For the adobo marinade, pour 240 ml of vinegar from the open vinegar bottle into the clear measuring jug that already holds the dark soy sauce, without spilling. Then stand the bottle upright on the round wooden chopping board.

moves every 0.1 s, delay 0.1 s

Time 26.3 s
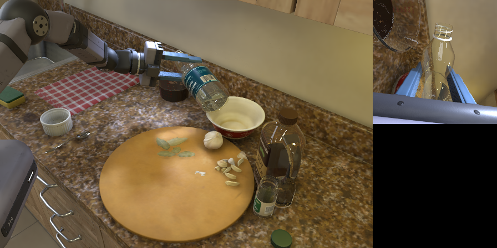C537 R508622487595522523523403496052e417560415

hold
hold
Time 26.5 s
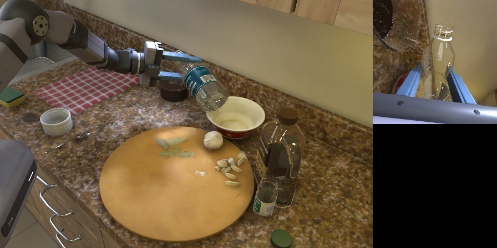C537 R508622487595522523523403496052e417560415

hold
hold
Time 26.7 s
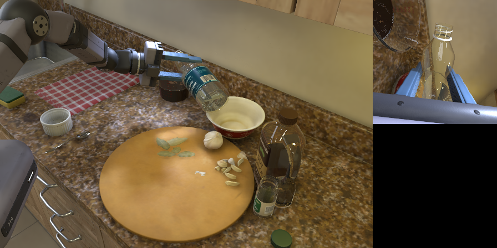C537 R508622487595522523523403496052e417560415

hold
hold
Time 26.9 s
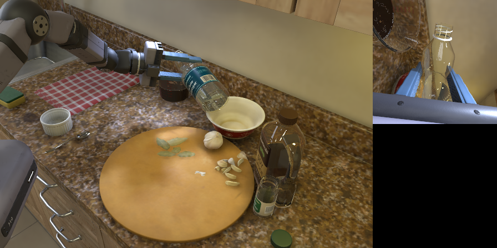C537 R508622487595522523523403496052e417560415

hold
hold
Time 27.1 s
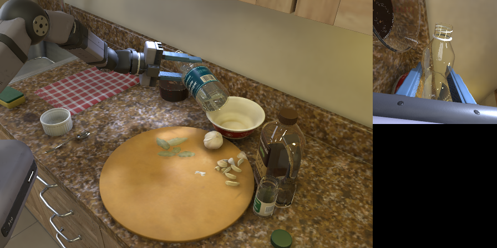C537 R508622487595522523523403496052e417560415

R499493497502501501500
R498488493506502503500
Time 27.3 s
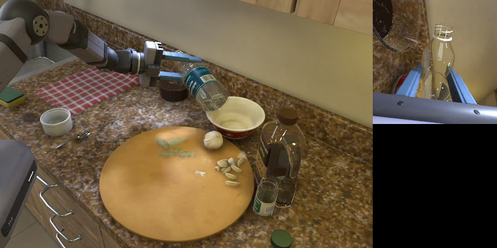C537 R508622487595522523523403496052e417560415

R497483488510503504500
R496482485512504504500
